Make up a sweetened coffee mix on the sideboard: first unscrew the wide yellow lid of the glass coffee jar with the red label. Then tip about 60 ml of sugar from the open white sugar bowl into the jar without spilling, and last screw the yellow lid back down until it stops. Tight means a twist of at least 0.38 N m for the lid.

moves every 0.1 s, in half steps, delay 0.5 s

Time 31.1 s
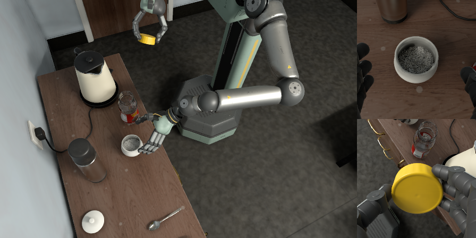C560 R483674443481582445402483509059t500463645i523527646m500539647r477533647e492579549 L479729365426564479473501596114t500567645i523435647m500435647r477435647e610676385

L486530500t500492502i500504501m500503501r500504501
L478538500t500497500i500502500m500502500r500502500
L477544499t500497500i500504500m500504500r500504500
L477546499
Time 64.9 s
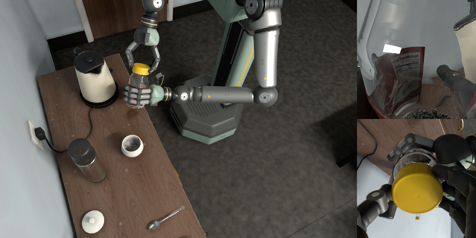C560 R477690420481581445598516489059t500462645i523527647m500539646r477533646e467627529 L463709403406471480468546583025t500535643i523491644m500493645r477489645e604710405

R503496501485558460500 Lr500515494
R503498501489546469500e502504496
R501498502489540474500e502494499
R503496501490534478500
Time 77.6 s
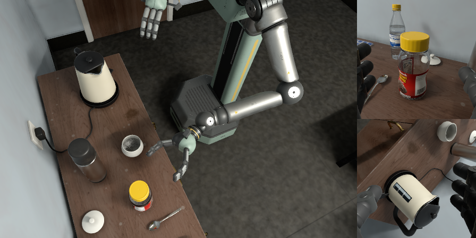C560 R485676451481582446491443418090t500446645i523553647m500553647r477553647e463612553 L502717331434505425425500566110t500564645i523437647m500437647r477438647e623697401

hold
hold
hold
hold
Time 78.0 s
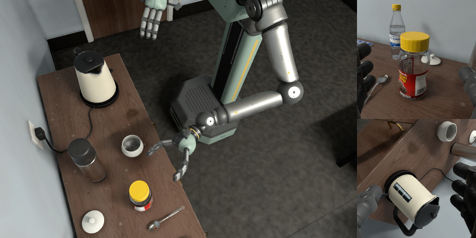C560 R485676451481582446491443418090t500446645i523553647m500553647r477553647e463612553 L502717331434505425425500566110t500564645i523437647m500437647r477438647e623697401

hold
hold
hold
hold
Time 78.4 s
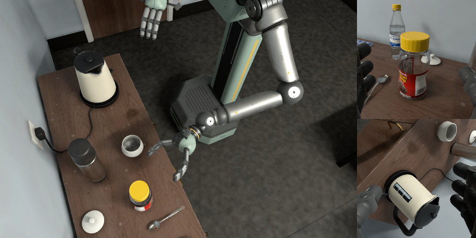C560 R485676451481582446491443418090t500446645i523553647m500553647r477553647e463612553 L502717331434505425425500566110t500564645i523437647m500437647r477438647e623697401

hold
hold
hold
hold
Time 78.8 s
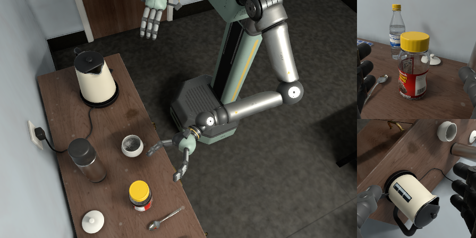C560 R485676451481582446491443418090t500446645i523553647m500553647r477553647e463612553 L502717331434505425425500566110t500564645i523437647m500437647r477438647e623697401

done
